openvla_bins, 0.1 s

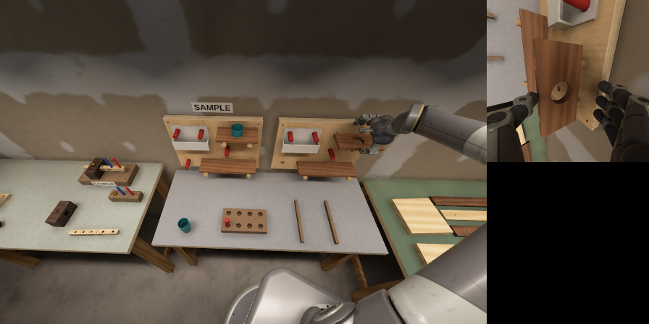R 549 -116 856, 2 6 100, 3 -100 6, 107, tips 0 -67 176, 30 64 178, 0 64 179, -30 64 178. Base. Head 28 50. Camera 1045, 0 -64 -77

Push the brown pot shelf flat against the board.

129 124 128 137 128 128 180 128 128 128 128 128 128 128 128 128 128 128 128 128 128 128 128 128
